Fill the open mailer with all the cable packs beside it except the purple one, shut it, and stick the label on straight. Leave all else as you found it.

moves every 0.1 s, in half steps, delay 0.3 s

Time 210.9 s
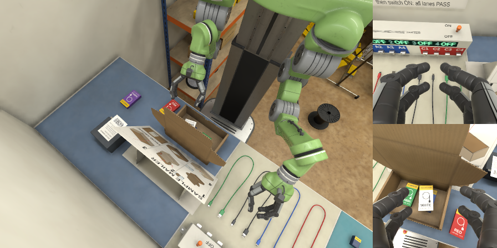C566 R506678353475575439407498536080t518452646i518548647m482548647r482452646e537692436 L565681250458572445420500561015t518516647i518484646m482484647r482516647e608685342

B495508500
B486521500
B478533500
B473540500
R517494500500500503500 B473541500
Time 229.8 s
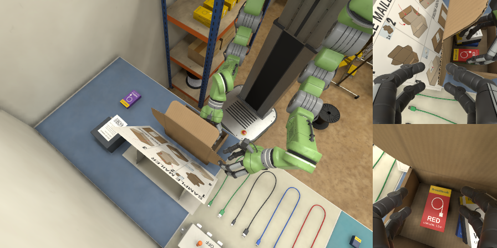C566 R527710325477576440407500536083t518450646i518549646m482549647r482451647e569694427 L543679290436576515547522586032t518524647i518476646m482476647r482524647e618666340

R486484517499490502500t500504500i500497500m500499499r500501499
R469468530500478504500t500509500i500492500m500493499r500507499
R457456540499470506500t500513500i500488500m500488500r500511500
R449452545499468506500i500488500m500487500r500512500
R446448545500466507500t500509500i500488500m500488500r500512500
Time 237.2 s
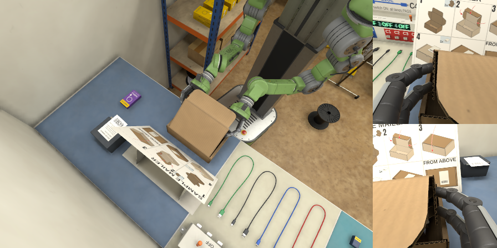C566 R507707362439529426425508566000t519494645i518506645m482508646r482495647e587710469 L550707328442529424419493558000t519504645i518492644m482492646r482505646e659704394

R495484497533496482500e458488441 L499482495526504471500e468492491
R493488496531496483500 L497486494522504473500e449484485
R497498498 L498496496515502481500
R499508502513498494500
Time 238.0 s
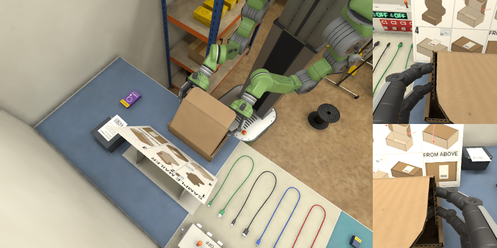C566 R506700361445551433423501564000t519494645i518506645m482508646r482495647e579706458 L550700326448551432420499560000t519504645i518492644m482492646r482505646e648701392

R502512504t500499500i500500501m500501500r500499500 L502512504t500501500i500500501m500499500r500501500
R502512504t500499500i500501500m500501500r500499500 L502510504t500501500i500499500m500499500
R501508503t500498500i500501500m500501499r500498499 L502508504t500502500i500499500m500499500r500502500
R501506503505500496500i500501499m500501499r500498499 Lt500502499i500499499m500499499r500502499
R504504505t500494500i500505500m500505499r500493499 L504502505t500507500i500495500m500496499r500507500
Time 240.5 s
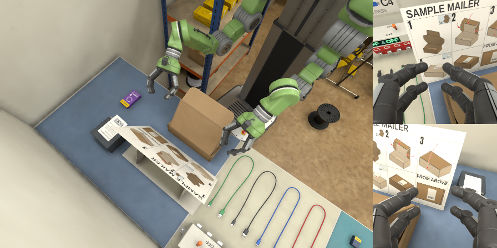C566 R481677358471556422405492530050t518467646i518533646m482534646r482467646e549689441 L539674299442571459446505584022t519519647i518481647m482481647r482519646e619678365

R544470468503462506500e487480486 L447564509506524490500e469494482
R548472468503462506500 L460572518505520491500
R552478470506462506500 L465578524505518491500
R555482472506464506500 L467576525505518491500
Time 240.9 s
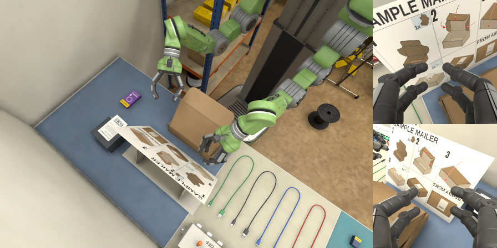C566 R489670349489556418401485503050t518467646i518533646m482534646r482467646e544684436 L523684296444579476465504594022t519519647i518481647m482481647r482519646e609672356

R562492473505464507500 L467578525506518490500
R565496475505464507500 L470574524505518491500
R568500477504464505500 L474566522504516493500
R570502478504464505500 L477554519504514493500
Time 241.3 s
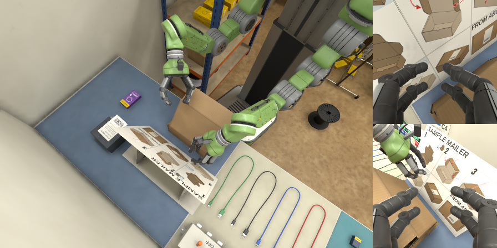C566 R502667343509560420405481475050t518467646i518533646m482534646r482467646e542678431 L515701302447584487479502598022t519519647i518481647m482481647r482519646e605674356

R573502477505462507500 L489528512
R573502477505462507500
R572502479506464506500 L503500502
R569502480504466505500
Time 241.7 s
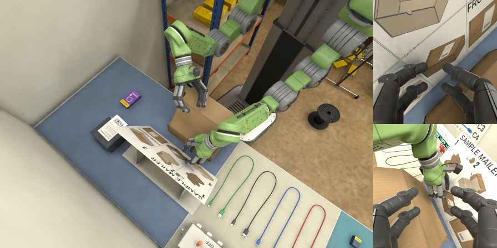C566 R515667338525563426415478453050t518467646i518533646m482534646r482467646e543676428 L510713305451587494488500599022t519519647i518481647m482481647r482519646e602674355

R558502483504470505500
R544502488502478504500
R524500495501488503500
hold
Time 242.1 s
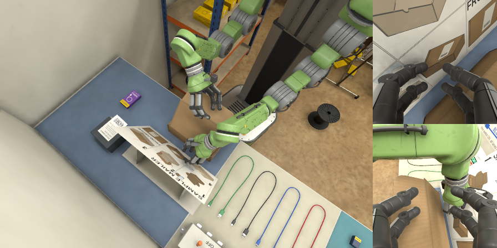C566 R532669333541567438433476430050t518467646i518533646m482534646r482467646e547671420 L510713305451587494488500599022t519519647i518481647m482481647r482519646e602674355

hold
hold
hold
hold
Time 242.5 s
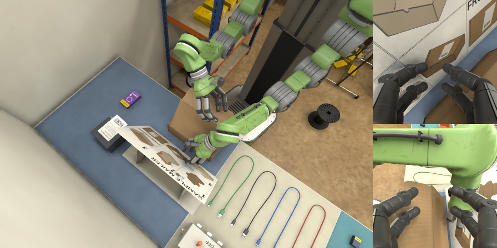C566 R535669332543568441437476426050t518467646i518533646m482534646r482467646e547670419 L510713305451587494488500599022t519519647i518481647m482481647r482519646e602674355

R499498502
hold
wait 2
R503502506500502500500 L500504504501510503500t500494500i500506500m500506500r500496501
R507508508 L499510509501520503500
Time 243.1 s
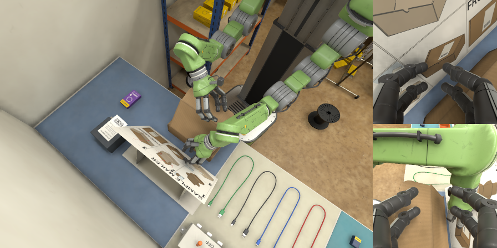C566 R534669332543568441437476426050t518467646i518533646m482534646r482467646e547670419 L510713305451587494488500599022t519519647i518481647m482481647r482519646e602674355

R507512508500502500500 L499512511499522502500i500506500r500495500
R507512508500502500500 L496512511499522502500t500494500i500506500m500506500r500494500
R506512510500502500500 L496512511501522503500t500495500i500506500m500506500r500494500
R506514510500502500500 L499510511501522503500t500495500i500506500m500506500r500494500
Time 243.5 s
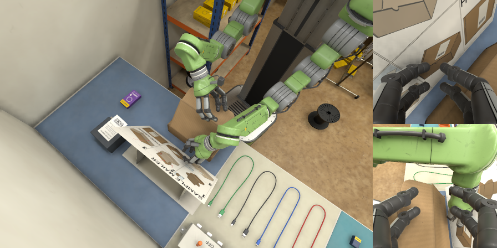C566 R535670333543568440436476427050t518467646i518533646m482534646r482467646e548672420 L510715307449586500500500600011t519513647i518486647m482486647r482515647e602674354

R510522515496502502500 L499512511501522503500t500494500i500506500m500506500r500494500
R515532518495500504500e515544518 L498508508501518503500i500505500m500506500r500494500e495494493
R517540519494500506500e505526507 L501506505499510502500t500493497i500511495m500511495r500489495e497504494
R513544517494500506500 L502502504t500483491i500526486m500525487r500476487
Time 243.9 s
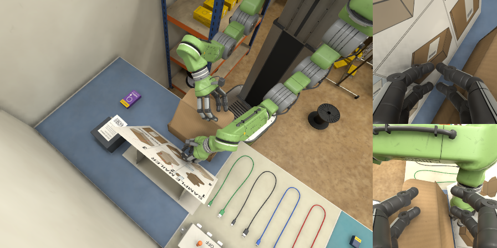C566 R536674335541568439435475428050t518467646i518533646m482534646r482467646e550676423 L508718309448585509516500599000t519508647i518492647m482492647r482508647e601674352

R511544513492500507500 Lt500490495i500515493m500514493r500487493
R507548508490500506500r500500501 Lt500495499i500507498m500506498r500494498
R502548504489500507500 Lt500497499i500506498m500505498r500495498
R498548499490500510500 Lt500497498i500506497
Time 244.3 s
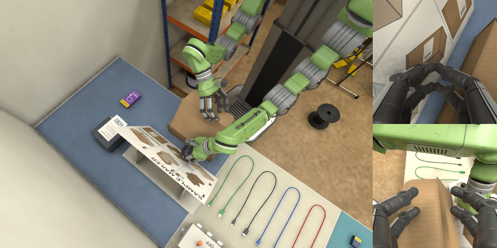C566 R539683338538567436436468430050t518467646i518533646m482534646r482466646e555685428 L508719309448585511521500598000t519505646i518495647m482495647r482505646e600674352

R497548494487500511500 Lt500498498i500505498m500504498r500497498
R495548493486500513500r500503500 Lt500497498i500505497r500496498
R498546496487500511500r500504500 Li500505497m500505497r500496497
R502542501489500507500r500505499
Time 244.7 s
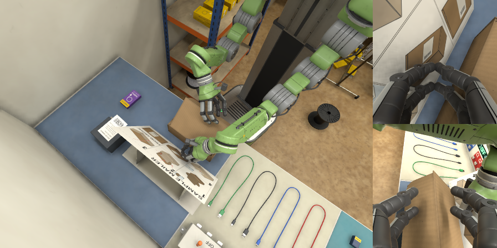C566 R539693338534563431439459432050t518467646i518533646m482534646r482463647e559693433 L509718309448585511521500598000t519506647i518494647m482494647r482506647e600674352

R503542506493500505500 Lr500496498
R507544508499500502500r500505499
R505534507507500495500m500498500r500505500 Li500505498
R504524505514500487500m500496500
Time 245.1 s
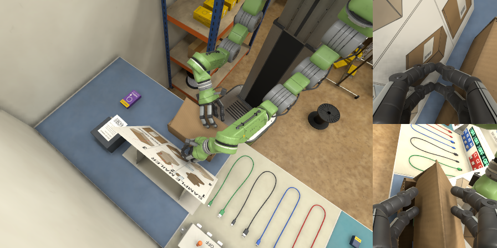C566 R539702338531560426442451436050t518467646i518533646m482535646r482465647e563699438 L508719309448585511521500598000t519506647i518494647m482494646r482506646e600674351

R499514502523500481500m500494501 Lm500505498
R498508499529500477500m500493500r500507499 Lr500497498
R498502496531500474500m500492500r500508499e465468457 Le498498499
R498504496531500474500m500491500r500509499 Lm500504498
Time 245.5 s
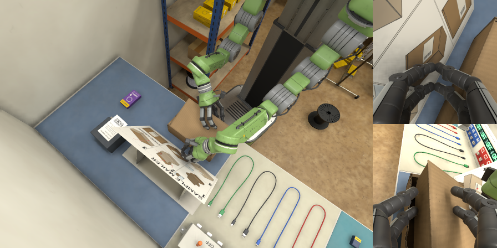C566 R540707339534563430439458433050t518467646i518533646m482538646r482463647e563699439 L509718309448585511521500598000t519506647i518494647m482493647r482506646e600674351

R496506495531500474500m500491500r500510498
R496508495531500474500t500503500i500496500m500494500r500508499 Lt500497498
R496512495530500476500t500507499i500491499m500491499r500512498 Li500504498
R498514496528500479500t500509499i500487498m500487498r500516497 Lr500498499
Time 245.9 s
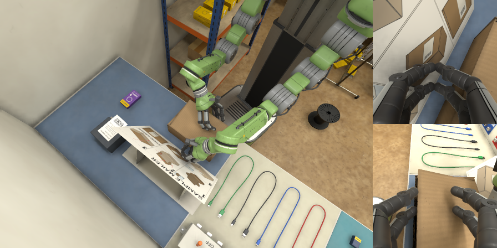C566 R539707339547570446434488426050t518467646i518533646m482536647r482461647e555691429 L508718309448585511521500598000t519506647i518494647m482493646r482506646e600674351

R499516497521500484500t500497500i500503500m500497500r500506499
R500514500512500491500t500494501
R504494505m500505501
R508470509r500497501
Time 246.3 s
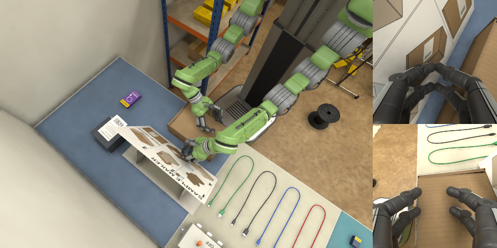C566 R539709338557571458434509426034t518474646i518524645m482530646r482471646e551684424 L508719309448585511521500598000t519506646i518494646m482493646r482506646e600674352

R510456510
R507460511 Lt500498498
R503476506
hold
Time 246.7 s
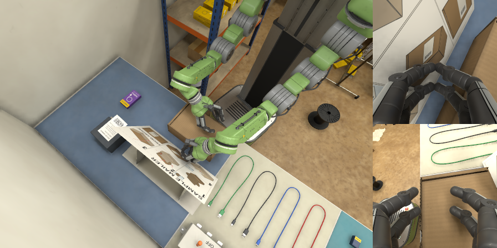C566 R540705339558571460434513426050t518467647i518533646m482533646r482467647e550681423 L508719309448585511521500598000t519506646i518494646m482493646r482506646e600674352

R502498501
Lt500497499
R498498503t500503500i500498500m500497500r500503500 L502494501
R479500509497502510500t500505500i500496500m500495500r500505500 L498478499
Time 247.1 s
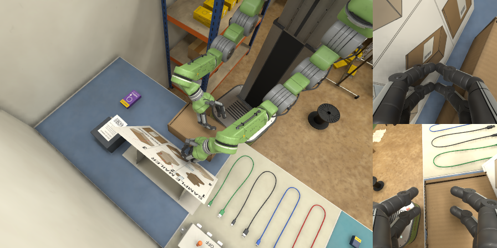C566 R540702340559571460434514426050t518467647i518533646m482533646r482467647e550680423 L508719309448585511521500598000t519507645i518494646m482493646r482506646e600674352

R454502515494506519500t500505500r500505500 L499462497
R435502521491508527500t500505500i500495500m500495500r500505500 L509452501501500503500
R427502523491510532500t500501500i500499500m500499500r500502500 L525450505501498505500
R424502523490510533500t500507498i500491498m500491498r500510497 L541452509501496510500t500498499
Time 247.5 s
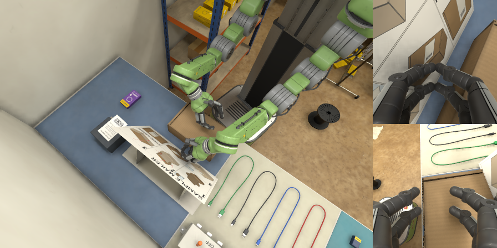C566 R535703341553574458432507427043t518471647i518530646m482530646r482470647e549681424 L508715309448585511521500598000t519507646i518494646m482493646r482506646e600672351

R424502523490510533500t500501500i500499500m500498500r500501500 L554456515503496511500
R424502523490510533500t500504499i500495499m500494499r500506499 L559462518503496511500
R423504522490512533500t500498501i500502501m500502501r500497501 L557462517503496511500
R421504521490512533500e499510511 L557464517505496512500e545526519
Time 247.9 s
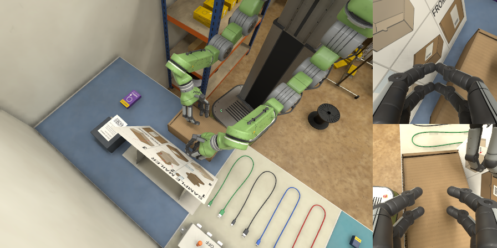C566 R518704346531580449428485433032t518476646i518524645m482524646r482477645e548684428 L516705310443581510518501598000t519507646i518494646m482493646r482506646e607675354

R421506522490510533500 L557464517504496514500
R424506521489510535500 L556466516503496511500
R425508519489512535500 L551468515502496508500
R423510518489512535500 L540474514502498508500
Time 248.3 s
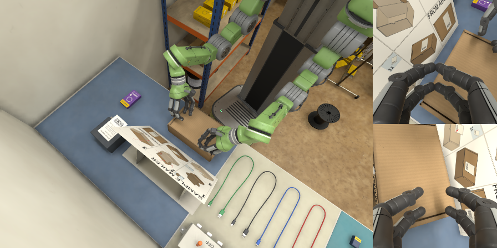C566 R502705349510581443428466439035t518475647i518526646m482525646r482475646e547687432 L527698313436576509515501599000t519507646i518494646m482493646r482506646e615679358

R421512517489510535500 L529480510503498506500
R422514515489510535500 L516490504
R421514513487512534500 L505496503500500500500
R422516511487512534500
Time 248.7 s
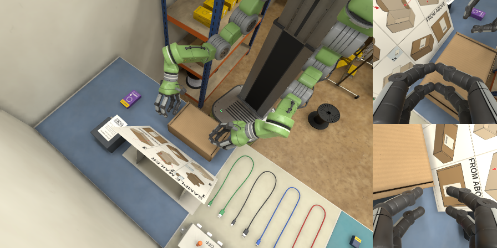C566 R482707354483575436437442449035t518474647i518526646m482526646r482474646e547693437 L537691316430571508511500599000t519507646i518494646m482493646r482506646e625682363

R423516514490512533500
R424516512489512535500
R422518511489510535500
R422522511490510533500
